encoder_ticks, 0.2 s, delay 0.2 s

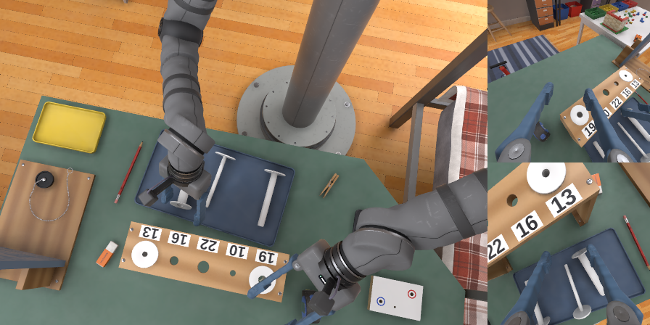R joints 18 21 -12 108 60 -125 -95, 554 -299 104, 36 -8 -93, -41 -91 -8, 76. L joints 101 10 -126 77 72 -18 -127, 724 -84 258, 56 -53 -64, -71 -70 -4, 66. Camera 647 -154 979, -24 -3 -97, -16 99 1
2250,2292,1907,3275,2726,625,972,76,3200,2166,619,2923,2867,1841,603,66

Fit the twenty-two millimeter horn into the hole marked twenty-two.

2317,2322,1905,3186,2924,498,866,76,3199,2166,620,2921,2871,1838,600,66
